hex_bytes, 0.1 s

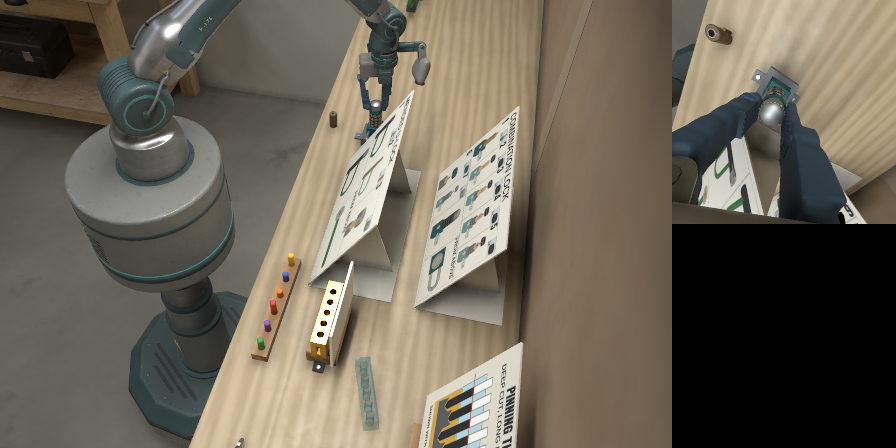R 108 1075 1298, 1 100 0, 100 -1 4, 29. Base. Camera 1200, -1 77 64, 100 1 0

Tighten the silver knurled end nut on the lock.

7F27FE8018047FB8FFFFF800800800
